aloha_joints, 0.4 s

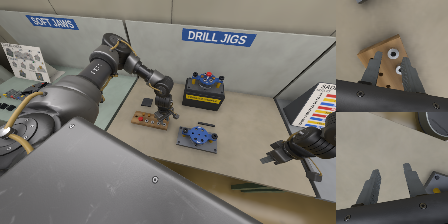R joints 98 46 -114 119 -71 -5 115, 441 -310 170, 0 0 -100, -73 68 -1, 40. L joints 90 30 -125 111 -57 -12 -124, 443 231 77, 0 0 -100, -93 37 0, 34. Torso joints 824. Base. Head 28 54. Camera 115 34 710, 52 28 -81, 47 -88 0
[1.570, 0.517, -2.178, 1.933, -0.990, -0.202, -2.168, 0.31, 1.704, 0.797, -1.995, 2.085, -1.242, -0.082, 2.010, 0.36, 0.824, 0.000, 0.000, 0.000, 0.488, 0.942]

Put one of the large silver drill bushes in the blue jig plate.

[1.510, 0.513, -2.192, 1.881, -0.954, -0.235, -2.213, 0.31, 1.704, 0.797, -1.995, 2.085, -1.242, -0.082, 2.009, 0.36, 0.824, 0.000, 0.000, 0.000, 0.488, 0.942]
